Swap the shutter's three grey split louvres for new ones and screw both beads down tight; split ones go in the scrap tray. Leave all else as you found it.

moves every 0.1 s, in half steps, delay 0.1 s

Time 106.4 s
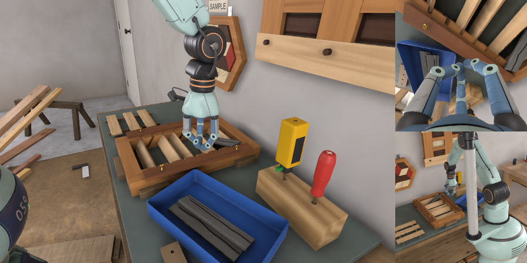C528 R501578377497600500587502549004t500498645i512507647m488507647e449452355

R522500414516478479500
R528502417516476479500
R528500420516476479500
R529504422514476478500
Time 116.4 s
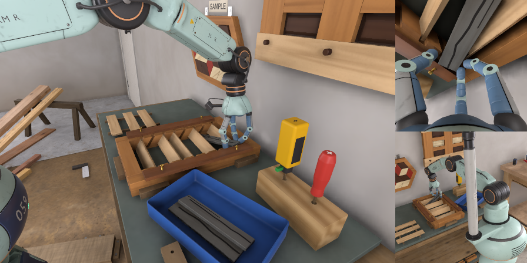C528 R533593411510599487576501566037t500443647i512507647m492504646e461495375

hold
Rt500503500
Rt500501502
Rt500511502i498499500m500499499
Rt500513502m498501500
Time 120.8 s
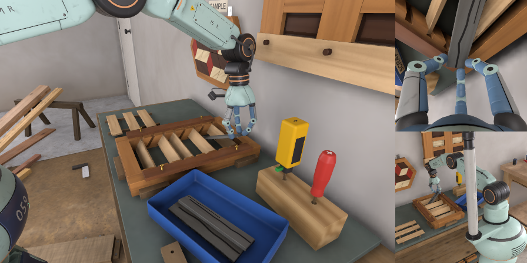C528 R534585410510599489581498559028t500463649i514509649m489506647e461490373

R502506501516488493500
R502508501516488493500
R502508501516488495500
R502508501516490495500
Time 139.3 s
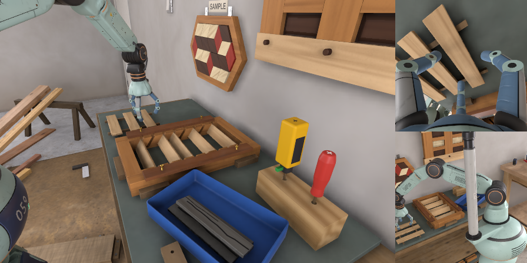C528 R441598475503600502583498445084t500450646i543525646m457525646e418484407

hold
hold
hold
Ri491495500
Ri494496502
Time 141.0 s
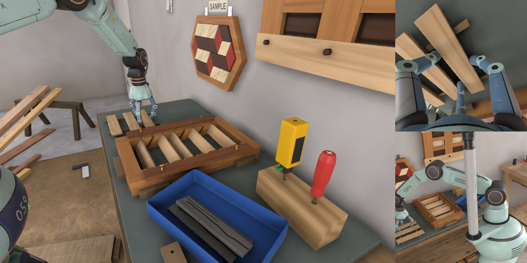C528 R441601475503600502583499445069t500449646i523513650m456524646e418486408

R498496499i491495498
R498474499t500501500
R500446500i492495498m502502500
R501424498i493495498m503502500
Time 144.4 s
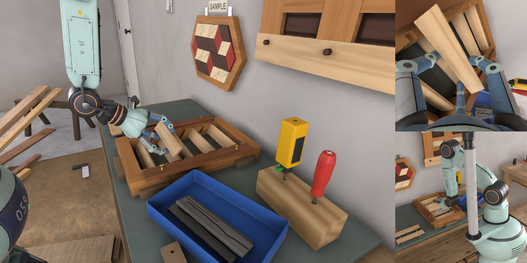C528 R474586405571561535566460436069t500449646i523513651m455524646e435461384

R497508494504506502500
R491512495
R490514497
R491514495
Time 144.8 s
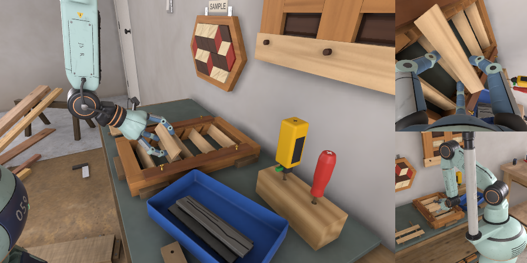C528 R473588404571561534564462434069t500449646i523513651m455524646e435463385

R494510494
R498508495497498501500
R498506495496496500500
R497504496496496498500
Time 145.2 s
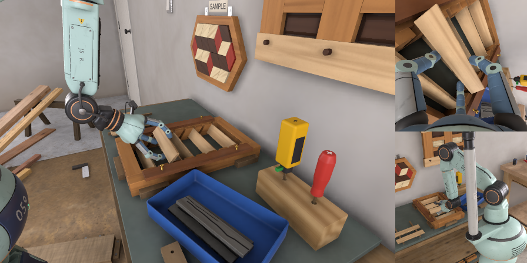C528 R472590403571561534565462434069t500449646i523513651m455524646e436465386

R498506499496498498500
R497506501498498499500
R495506502
R496506500
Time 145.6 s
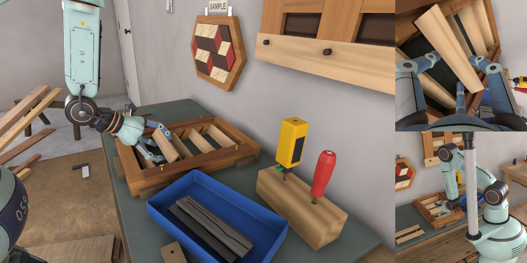C528 R472592403571561534566459437069t500449646i523513651m455524646e436467387

R498504499
R498502499
hold
hold
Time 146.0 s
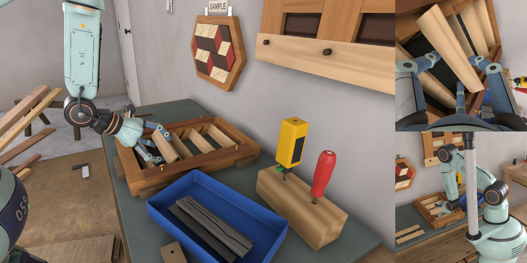C528 R471593403571561535566459437069t500449646i523513651m455524646e436468388

hold
Ri496498499m501501500
R498498499t500501500i499500500m501500500
R488488493t500498500i502501500m498501500
R479476488t500495500i504502499m496502500
R490466497498500504500t500491500i509505497m493505500
R510460508496500507500t500496500i515509496m496504500
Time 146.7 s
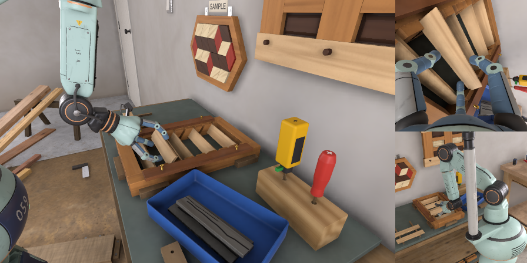C528 R468590401571561535566459437072t500447647i524514651m454524646e435465387

R518454517499500511500t500502500i520511496m501501500
R515456527503500515500t500507500i515508498m506498500
R496470541507500524500t500507500i508505499m506497500
R475484553510498535500t500504500i502501499
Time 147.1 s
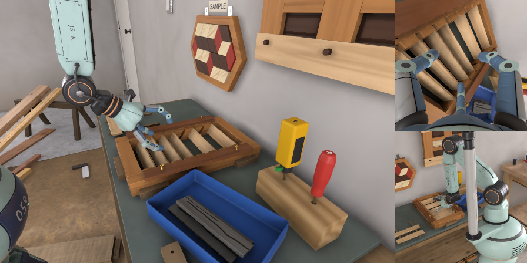C528 R471581405566567534569464437089t500446647i542524647m452527646e430452378

R463492559509496542500
R456496563505496544500
R453498565501496544500m501500500
R452500567495494543500
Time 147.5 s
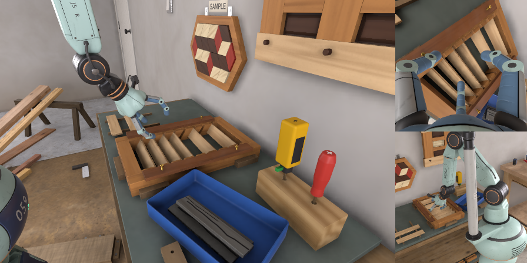C528 R463579417544581539577489437085t500450647i544525646m456525647e425444373

R466500550493496530500
R479498530493498517500
R485500519494498511500
R487500520495496509500
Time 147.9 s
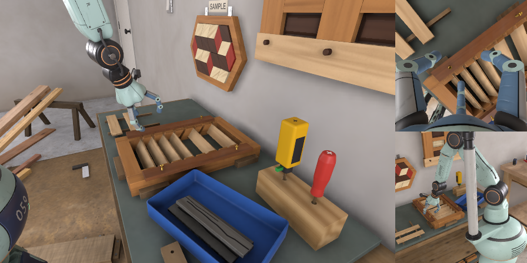C528 R454579428524590536579504439085t500450647i544525646m456525647e422443373

R482500524497496510500
R483498523497498510500
R489498519493498508500
R490500518492498507500
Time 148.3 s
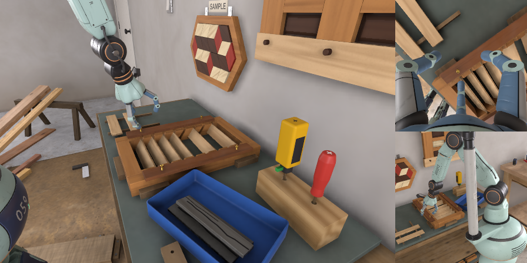C528 R451579432517593534580507440085t500450647i544525646m456525647e422444375

R480500528489498508500
R459500557477496512500
R443502583466494516500
R438512591465494513500
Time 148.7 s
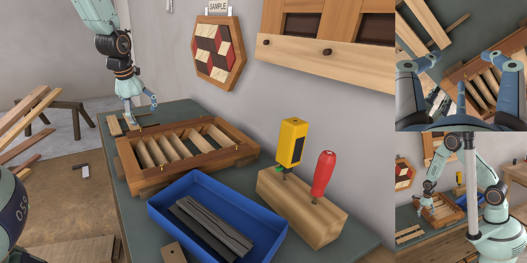C528 R445579439509597524581507442084t500450647i544525646m456525647e420446379

R444524588471494507500
R451536585482496504500
R457544579493498501500
R467542564497500501500
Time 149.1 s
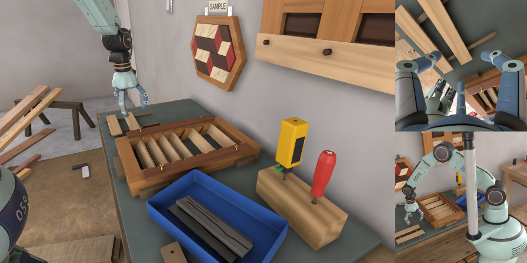C528 R433584457503600503583499444084t500450647i544525646m456525647e414460396

R479532543500500500500
R491516520
hold
R500500500
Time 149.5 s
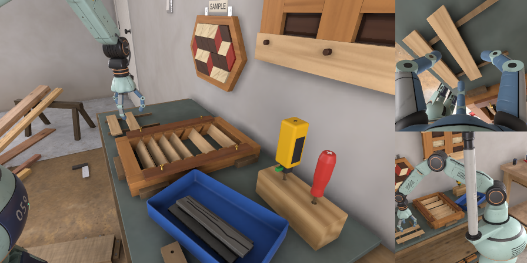C528 R427591467503600501583498444084t500450647i544525646m456525647e411470403

R500500500
hold
hold
R499522502500502500500
R498544504501502498500
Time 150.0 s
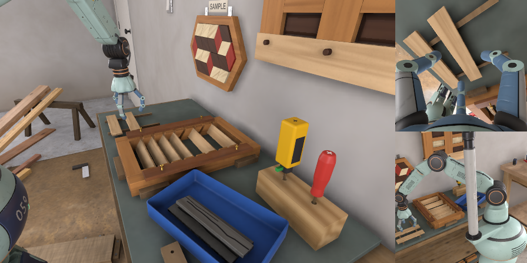C528 R427591467503600502583499444084t500450647i544525646m456525647e411470403

R496550503501502498500
R497542501
R500524500
hold
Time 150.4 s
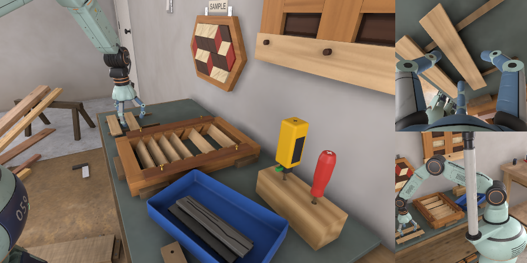C528 R427600468503600502582498443084t500450647i544525646m456525647e412476406

hold
hold
Ri491495501
Ri495497503
Ri495497503
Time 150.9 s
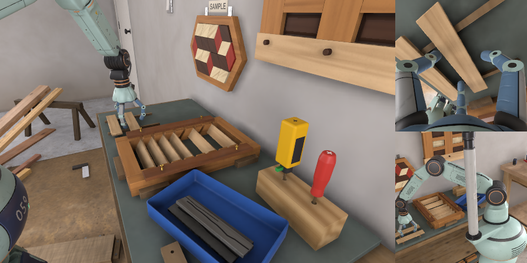C528 R427601468503600502582498443084t500450647i543524647m456525647e412477406

Ri494497502
Ri494497502
Ri493496501
Ri493496501
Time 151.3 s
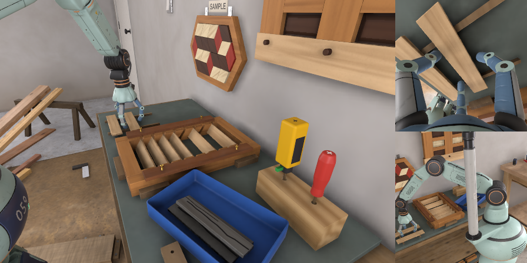C528 R427601468503600502582498443078t500450647i535520650m456525647e412477406

Ri491495500
Ri491495500
Ri491495499
Ri490495498
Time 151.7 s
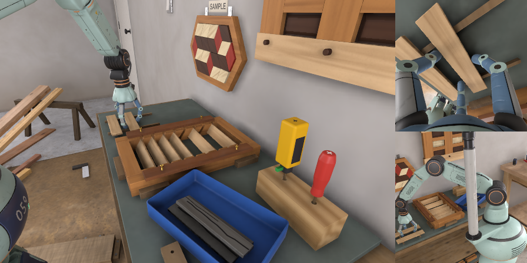C528 R427601468503600502582498443071t500450647i527515651m456525647e412477406

Ri490494498
hold
Rt500501500m502501500
hold
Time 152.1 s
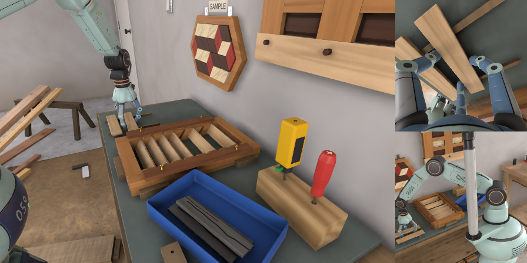C528 R427601468503600502582498443069t500449647i522513651m455524646e412477406

hold
R500496500t500502500
R500476500
R500450500
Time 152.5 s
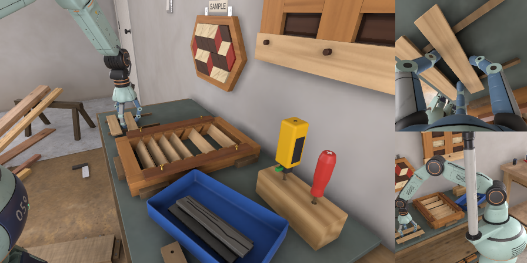C528 R427600468503600502582498443069t500449647i522513651m455524646e412477406

R501430498
R505418496502500501500
R523424483506500501500
R545436468513500501500
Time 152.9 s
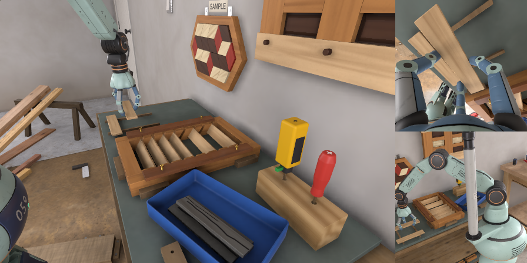C528 R428585467503600504582500443069t500449647i522513651m455524646e411467401

R566464454521502500500
R581486444526504498500
R584500439526504494500
R587500438526504487500
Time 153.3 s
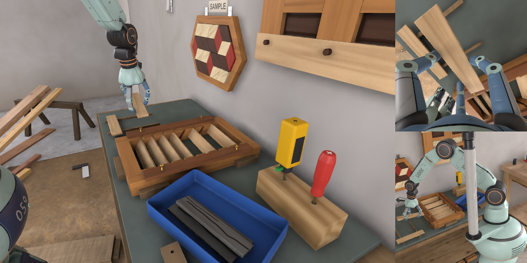C528 R443578457504598520581508442069t500449647i522513651m455524646e417455390

R584500439524504481500
R580502442521504479500
R558502457512504482500
R537502475508502486500
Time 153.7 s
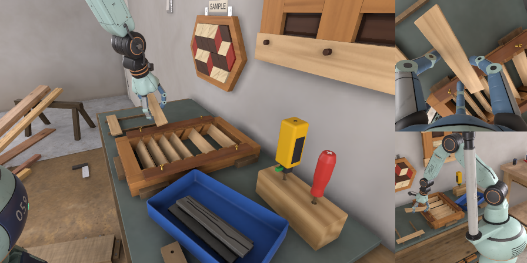C528 R461578445518592536581508441069t500449647i522513651m455524646e425450380

R526500482506502489500
R529500480503502490500
R529500480503502490500
R528500479504504489500
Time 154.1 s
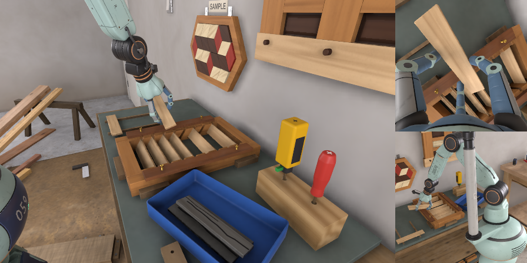C528 R468578441525588540580504441069t500449647i522513651m455524646e427449377

R539502471503504481500
R560502458506504473500
R572502448504506468500
R574502449501506464500
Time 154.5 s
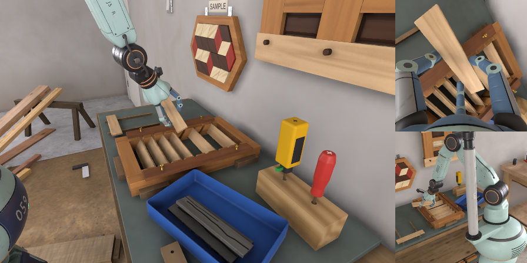C528 R479578434539582542578494438069t500449647i522513651m455524646e430449375

R569502454499506465500
R565502453496506466500
R560508458494506465500
R556518460492506466500
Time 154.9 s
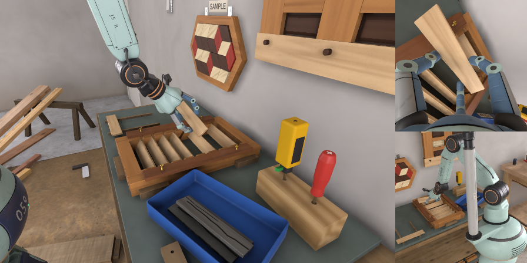C528 R495578424561569539572474435069t500449647i522513651m455524646e436453374

R539530471493506476500
R515540485
R500534496500500496500
hold
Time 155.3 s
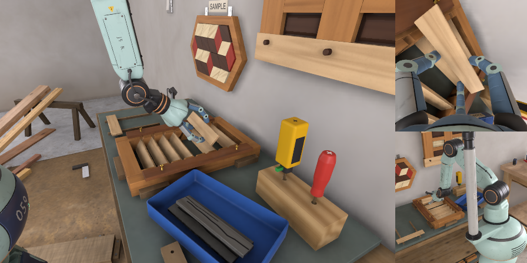C528 R502585418571561535565462434069t500449647i522513651m455524646e442462378

hold
R498500499
hold
hold
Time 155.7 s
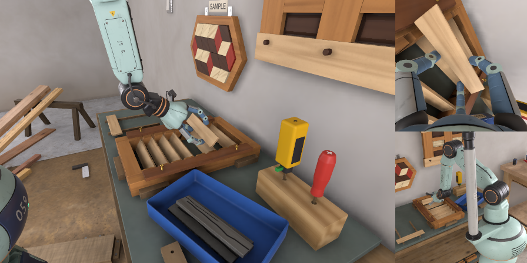C528 R501586418572560535565461435069t500449647i522513651m455524646e443464379

hold
R497504496499502502500
R495510493
R490514492
R489516496502500501500
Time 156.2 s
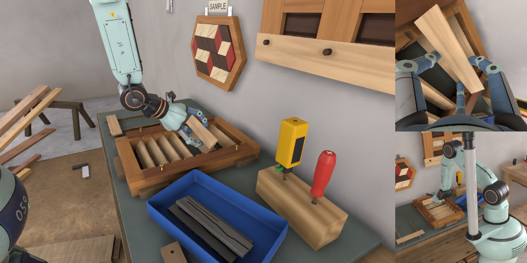C528 R501587417571561534565462434069t500449647i522513651m455524646e443464379

R490514497
R495512497
R498508495498500499500
R499504493496498498500
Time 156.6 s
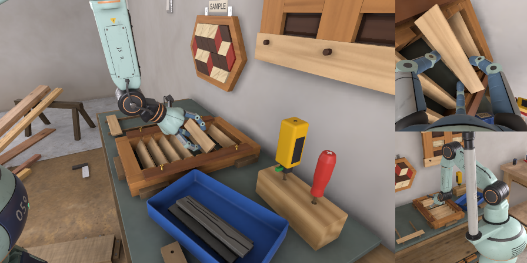C528 R499590416571561535565462434069t500449647i522513651m455524646e444467380

R498504495496496500500
R496506498496496500500
R496506500496498498500
R496506500
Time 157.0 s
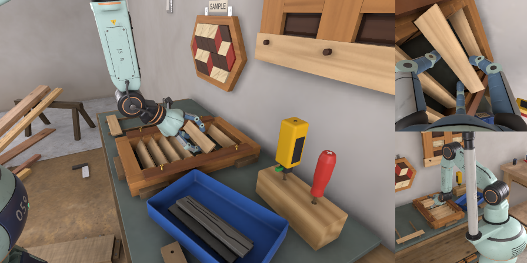C528 R498591415571562534566460437069t500449647i523513651m455524646e444467380

R496506500
hold
R498502499
hold
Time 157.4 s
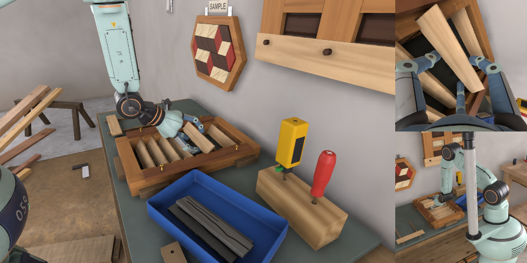C528 R498592415571561534566459437069t500449647i523513651m455524647e444468381

hold
Ri494496498m502501500
R498498499t500501500i498499499m501500500
R488488493t500499500i501501500m499501500
R478476490t500496500i503502500m497502500
R489466496498500504500t500494500i505503500m495503500
